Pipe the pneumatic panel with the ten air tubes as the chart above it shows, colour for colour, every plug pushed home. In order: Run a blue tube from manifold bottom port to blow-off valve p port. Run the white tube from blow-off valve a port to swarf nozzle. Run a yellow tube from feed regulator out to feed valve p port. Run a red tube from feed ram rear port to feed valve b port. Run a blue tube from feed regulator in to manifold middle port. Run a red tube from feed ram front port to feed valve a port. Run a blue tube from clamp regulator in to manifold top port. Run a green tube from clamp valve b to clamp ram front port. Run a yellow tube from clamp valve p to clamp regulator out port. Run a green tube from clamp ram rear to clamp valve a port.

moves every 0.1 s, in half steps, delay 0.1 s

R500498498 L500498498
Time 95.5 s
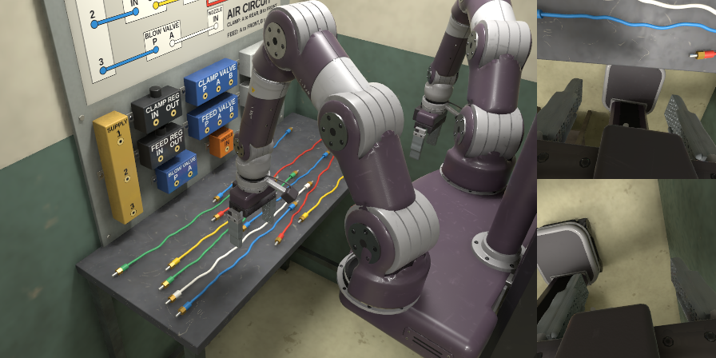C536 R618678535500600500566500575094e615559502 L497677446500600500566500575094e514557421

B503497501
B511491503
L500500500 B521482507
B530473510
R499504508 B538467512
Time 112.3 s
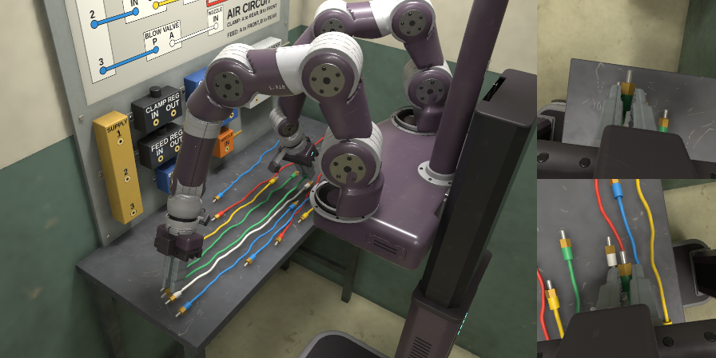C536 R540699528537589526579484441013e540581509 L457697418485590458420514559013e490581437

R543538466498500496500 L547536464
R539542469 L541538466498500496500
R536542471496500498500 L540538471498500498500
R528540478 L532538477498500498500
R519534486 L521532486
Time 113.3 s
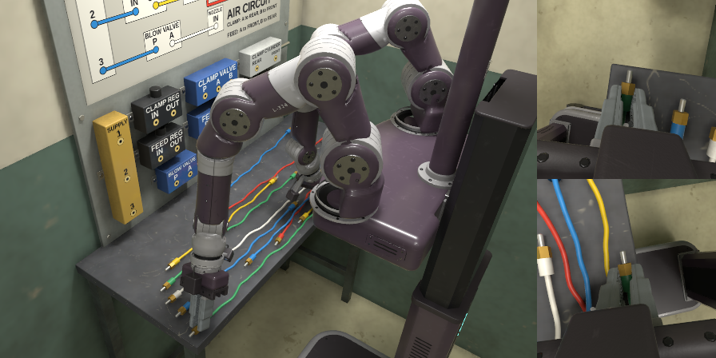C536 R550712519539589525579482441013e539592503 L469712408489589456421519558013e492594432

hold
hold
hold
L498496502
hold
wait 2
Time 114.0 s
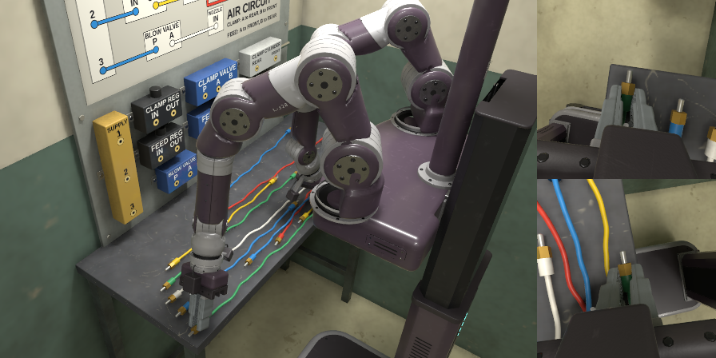C536 R550712519539589525579482441013e539592503 L469712408489589456421519558013e492593432

R504516500496498498510 L500498500500500500510
R504516500496498498509 L500498500500500500509
R500516502496500500500 L502498502
hold
R500512502 L498494504
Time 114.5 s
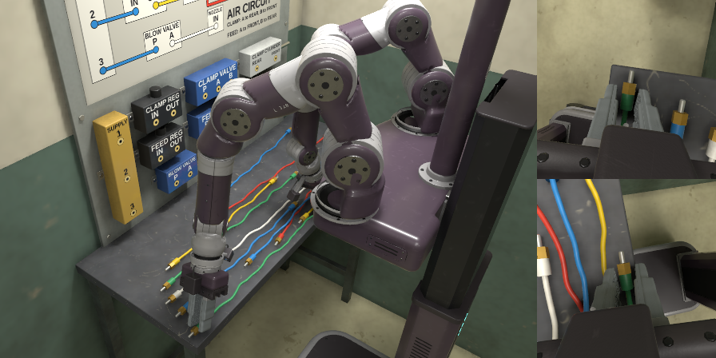C536 R550712518539589525579482442020e539592503 L469712408489589456421519558022e492593432

R500504502 L498486502
R498488504 L500474504
R495470506 L501460508
R487458511500500502500 L494456521500500502500
R472458520502500504500 L487460537502498504500
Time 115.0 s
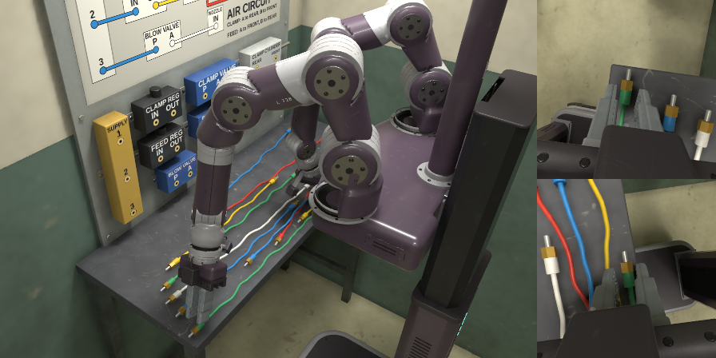C536 R549707519539589524579481442022e540589504 L468705410488589456421518558022e493588432

R455468532504500506500 L477470560504498506500
R437482543507498507500 L467482581505500508500
R426492550507498507500 L462494594507500507500
R422498553507500509500 L460500598507498507500
R424502551507498509500 L460504596507498509500
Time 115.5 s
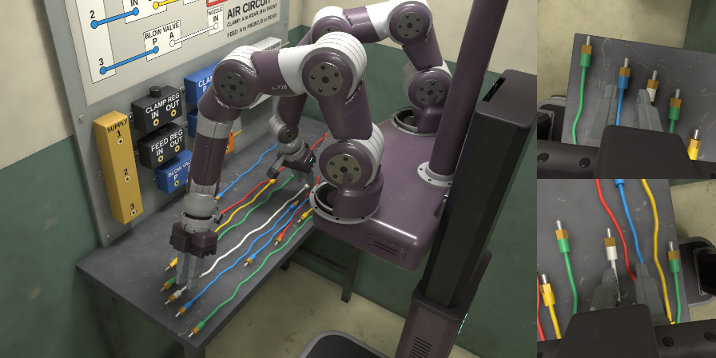C536 R533702530533590528581488442022e539584509 L460700429483590460419511558022e493583442

R428508548509498509500 L462508594509500509500
R433510544509498509500 L467512585509500509500
R441512539507498509500 L470514575507500507500
R456512530505498508500 L477512558504500506500
R471510518 L487510537504500504500
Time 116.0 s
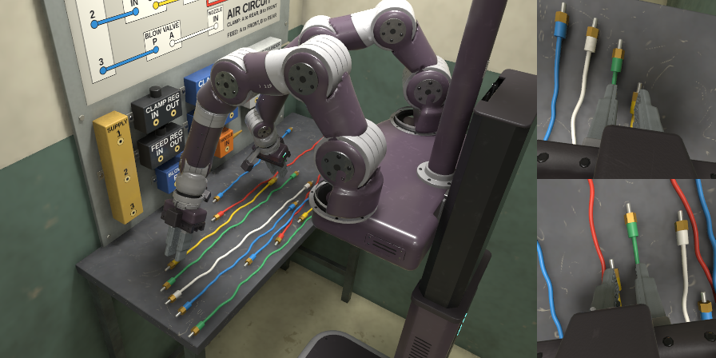C536 R514705542526590534582498442022e534592515 L449703453477590464418502558022e491590457

R487506509502500504500 L496506518
R496502502
hold
hold
L500500500
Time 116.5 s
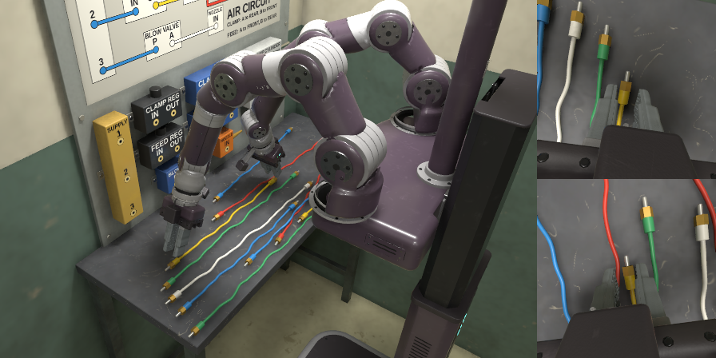C536 R512706544525591535582500442022e533594515 L449704456476591466418500558022e491591458

hold
L502498500
hold
hold
L504498498
hold
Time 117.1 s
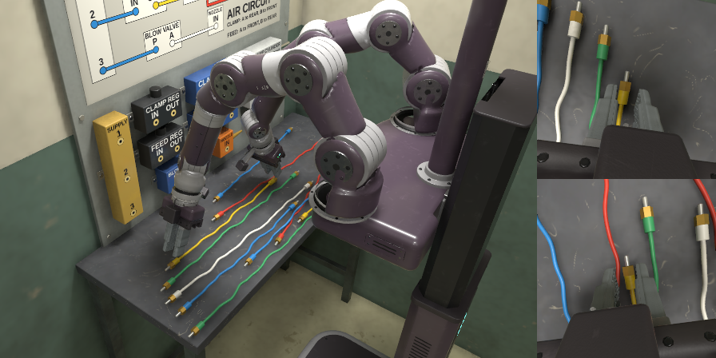C536 R512706544524591535582500442022e533594515 L449704456476591466418500558022e491591458

R502498500
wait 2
R513498515500500500478 L502500500
R527500530 L502502498
R531508537 L502504500500498502500
R531516537500502500500 L504504500
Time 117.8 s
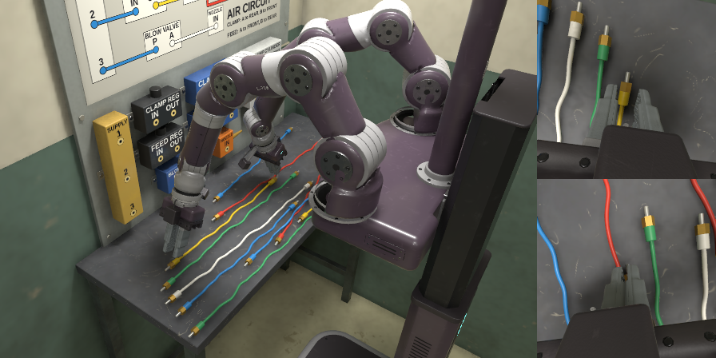C536 R514706547524591535582500442000e534593517 L449704455476591466418500558022e491591457

R522524528 L502504498
R513528515 L502504498
R506526503 L502506498
R504520500 L502508500
R502510500 L502510500e493512507
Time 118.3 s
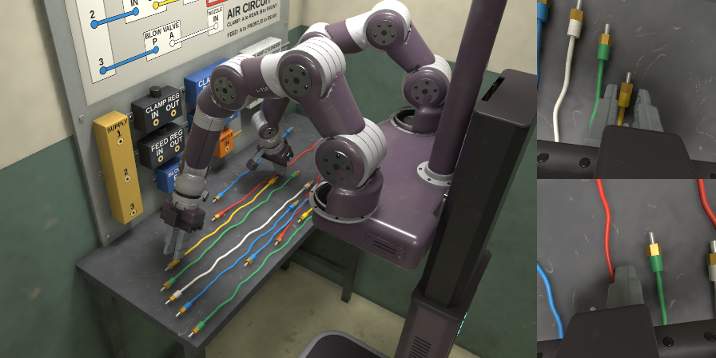C536 R519713553525591534581500442000e535599522 L449706455476591465418500557022e491593458

R500502500500500502522 L502512500e491510507
R500500498 L502512500
R499498494 L502512500
R495498488 L502510500
R488498481 L502510498
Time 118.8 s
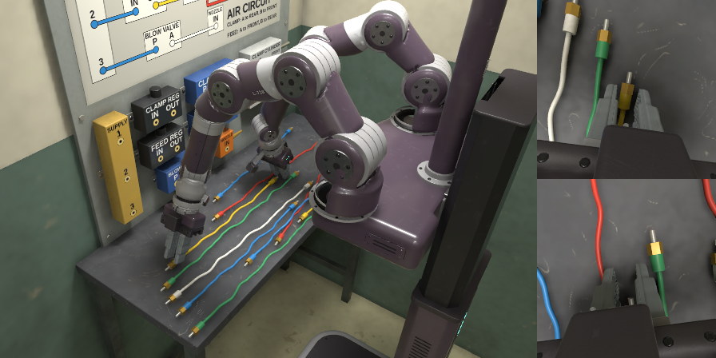C536 R519714553524591534581500442022e535599522 L449710455476591465418500557022e489596458

R479498470 L502510498
R473500462 L502510500
R475500462 L502508500
R479498468 L502504500
R489498483
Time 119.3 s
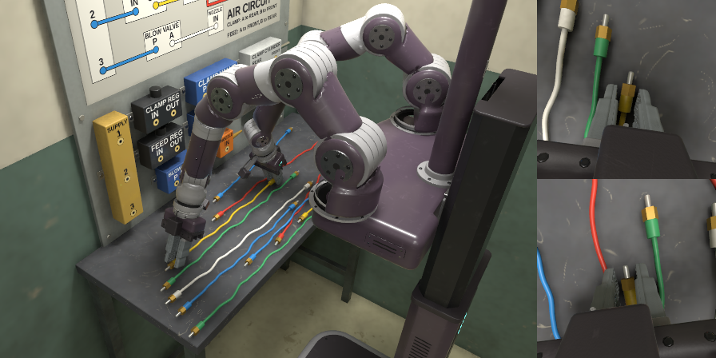C536 R513714545525591535581500442022e532601516 L449713455476591465418500557022e489598459

hold
R502500500
R504500500500500500478 L502500500498500500478
hold
R502498500
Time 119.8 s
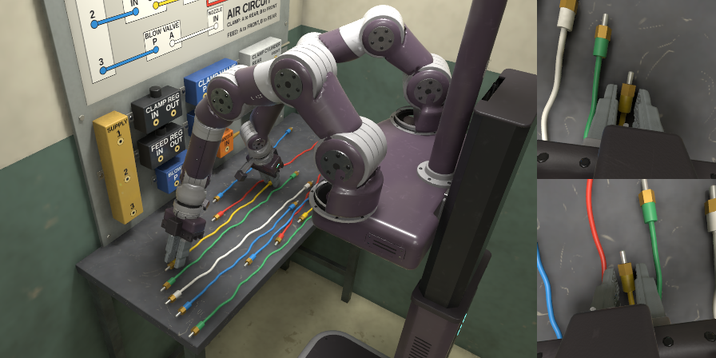C536 R511714542525591534581500441012e531601515 L449713455475590465418500557022e489599459

hold
hold
hold
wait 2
R504488502 L506488499
R508474503 L508474501
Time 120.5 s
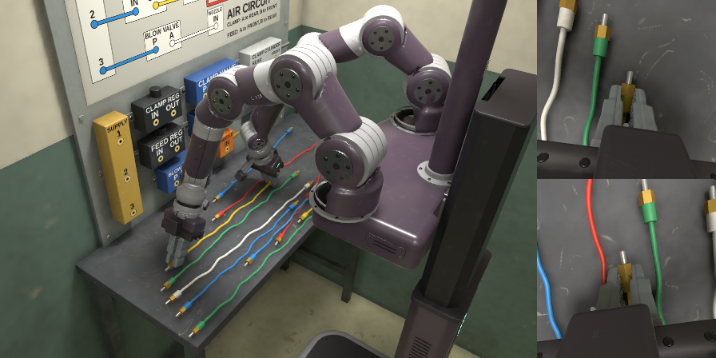C536 R511714542525591535581500442013e531600515 L449713455476590465418500557013e489598459

R513456507 L511456507
R517446511 L517444511
R528446520 L528446520
R541456529 L539454529
R558470543 L556468541500500500500
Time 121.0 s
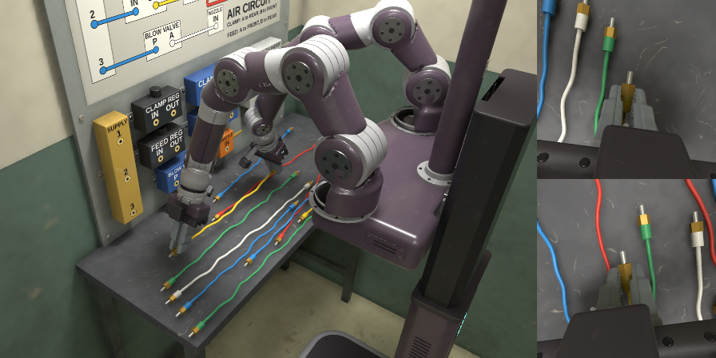C536 R515703545524591535581501442013e535590516 L452702458475590465418499557013e493589460

R571482554 L571480552
R577488560 L577486560500502498500
R579492560e536482543 L579490560e524494520
R575498556 L573498556
R566508549 L566508549
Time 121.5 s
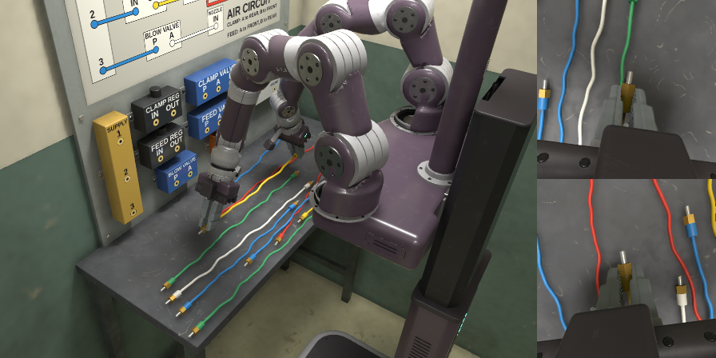C536 R533698560524591534581500442013e545582526 L470697472475590465419500558013e505583468

R554524540 L556524539500502498500
R543536532 L543538532
R534544527 L536546527
R532546523 L534546523502500500500
R525542516502502500500 L525542516
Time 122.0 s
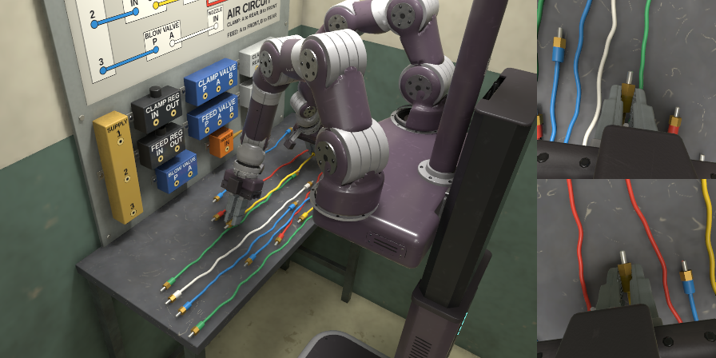C536 R547705570525591534581500441013e552588535 L484704483475590465419501559013e513590477

R515536509 L517536509
R506524503 L508526503
R502514500 L502516500
L500508498
hold
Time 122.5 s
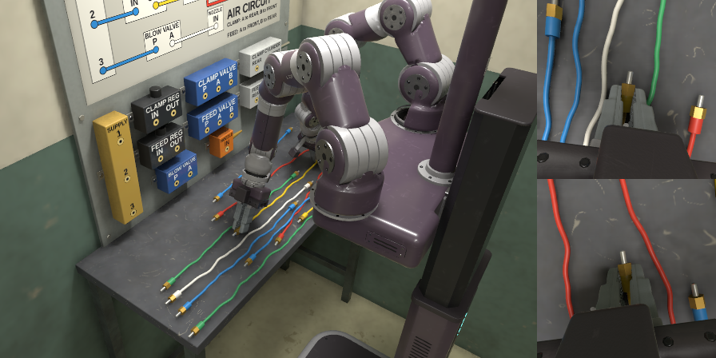C536 R550714573525590534581500441013e553596538 L488713486475591466419500559013e515598480

hold
hold
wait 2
L498500498
hold
hold
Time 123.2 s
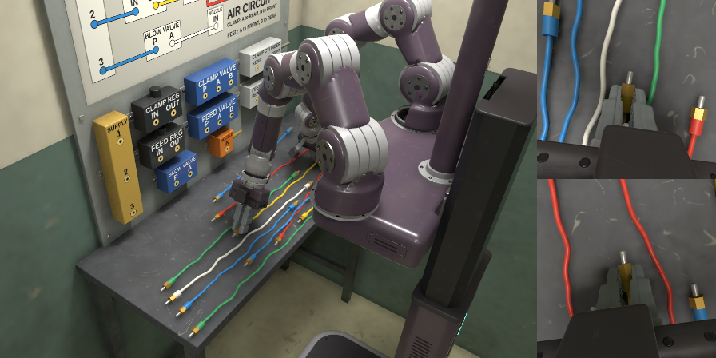C536 R550714573525590534581500441013e553596538 L488713486475591466419500559013e515598480

R502504498500500500510 L500500496500500500510
R502504498500500500509 L500500496500500500509
hold
hold
L500498498
R504496496 L500490498
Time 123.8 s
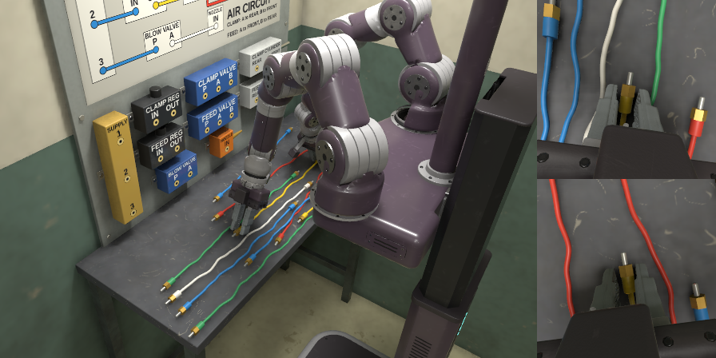C536 R550714574525590535581500441022e553596538 L488713486475591466419500559022e515598480

R504484496 L500480500
R502466502 L500464502
R505454508 L498452502
R508454527 L491454509
R512460549 L481462518
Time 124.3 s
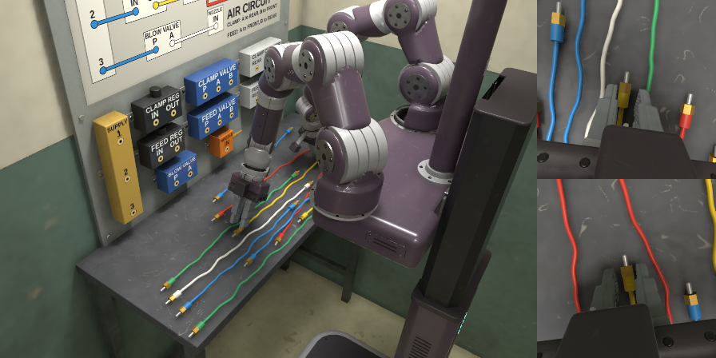C536 R551706575525591534581500441022e556588538 L487705487475591466419500559022e515590478

R516474573500502500500 L472476528500502500500
R520488591500504500500 L465488535
R524498596 L463500537500502500500
R524504594500502498500 L465506535500504500500
R521508585 L468510531
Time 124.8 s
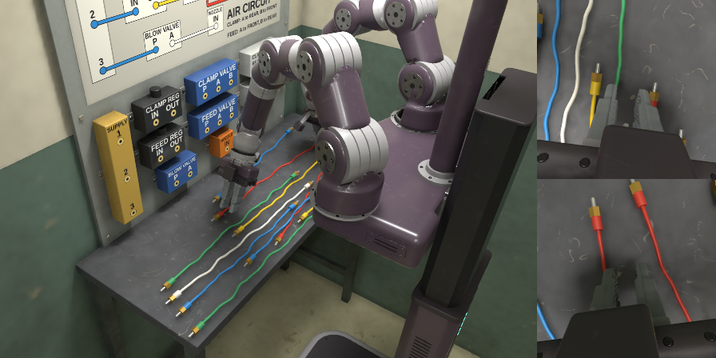C536 R555702595525591533580500439022e560588549 L479701495475591466420500560022e512591480

R516512571502502500500 L474514526500502502500
R510510547 L483512515
R506506526 L491508507
R503502510 L494504502
L498500498
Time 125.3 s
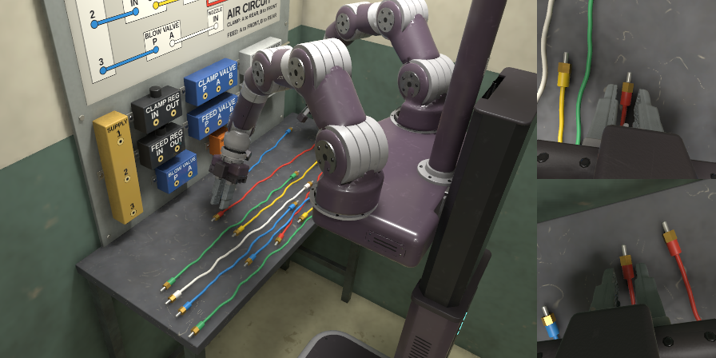C536 R559706612526591533579499438022e563595559 L473704501474590466421500561022e509598483

hold
hold
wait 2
R500496496
R498496496
hold
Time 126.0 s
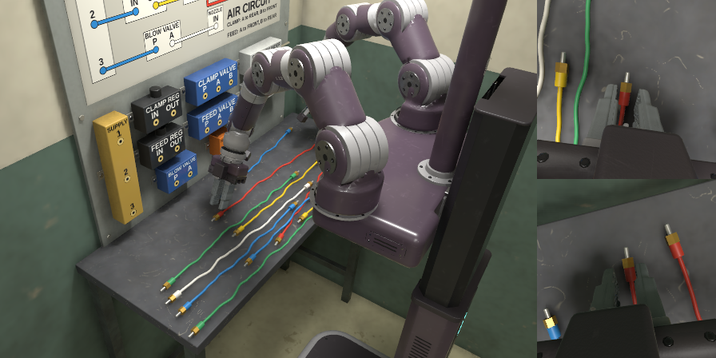C536 R559706612526591533579500438022e563595559 L473704501474590466421500561022e509598483

R500498496
hold
hold
R506508499500502500500e499508508 L502510498500498500500
R510520501e499516512 L500524498502494500500
R508526501 L500530498502492500500
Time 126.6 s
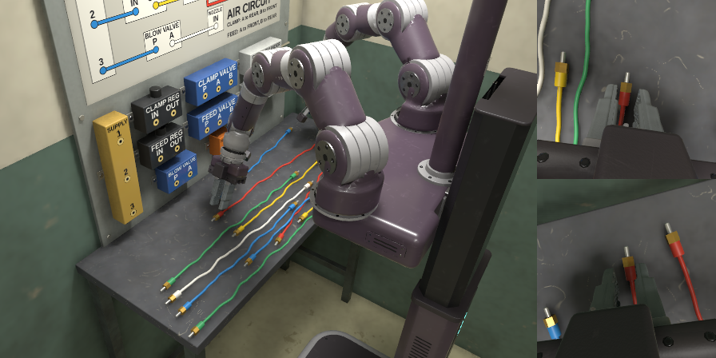C536 R559706612526591533578500438022e562595560 L473705501474590466421500561022e509599483

R504526500502502502500 L500530498
R502522498 L500524498
R502516496 L502518496
R502508496 L502510498
hold
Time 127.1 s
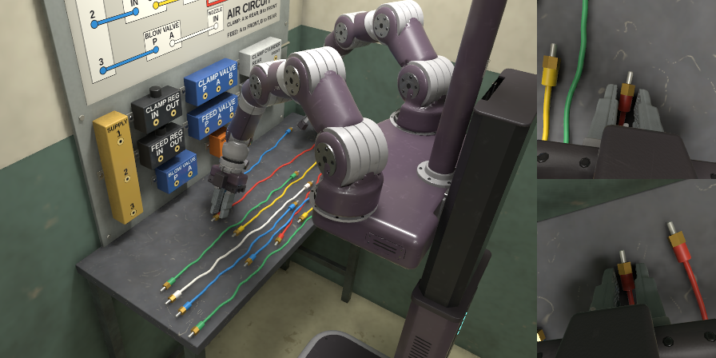C536 R560714612526591533578500437022e562602561 L473713501475591466419500558022e508606484

R500498498
R500498498500500500478 L500498498500500500478
hold
hold
hold
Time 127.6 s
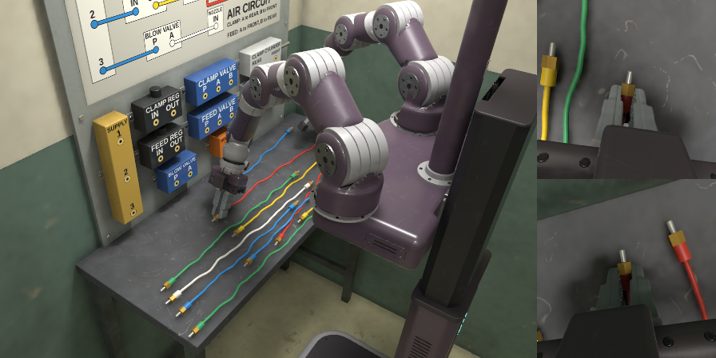C536 R560714612526591533578500437013e562602561 L473713501475591465419500558013e508606484

hold
hold
R498486494 L498488494
R493472491 L495474488
R491454485 L493454483
R484442477500498500500 L488442475
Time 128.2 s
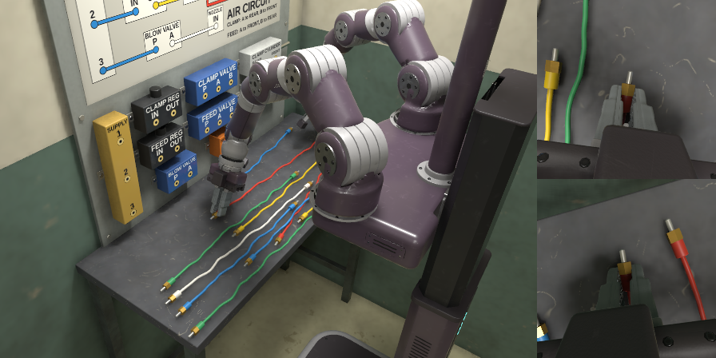C536 R559710611526591533578501437013e562599560 L472709500475591466419500558013e507603483

R475446464 L477446462
R464456451 L467456447
R448470434498498498500 L456472431
R437484421 L447484418
R433490415500496500500 L442490411
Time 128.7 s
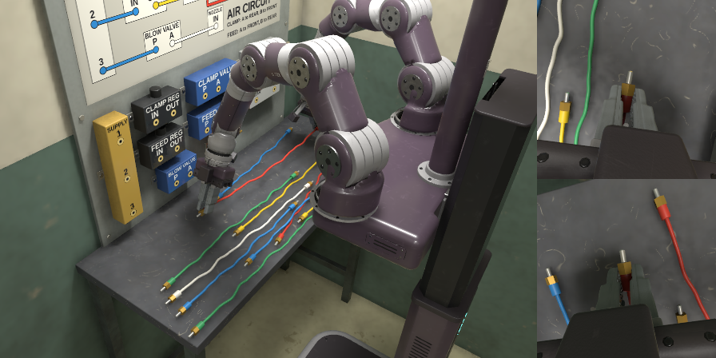C536 R549699599526591534579500439013e558587552 L463698487476591466419500558013e504590475

R432492413e479494470 L442490409e458480453
R432492413498496500500 L442490409
R435494415 L444492410
R439504423498498500500 L449502418
R446514432498498502500 L454510428
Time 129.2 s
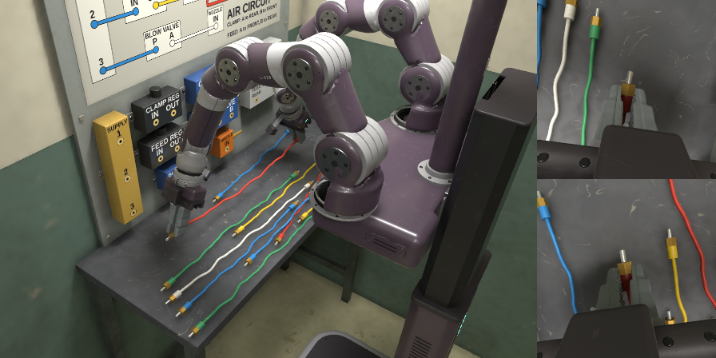C536 R531697576525590535581500441013e547585537 L448697462476591466419500558013e493586462

R455528442e461526471 L461524441
R462538449500498500500e458530477 L468536449
R466544455 L470540454500498502500
R468542459 L474542456
R475540468 L481540465
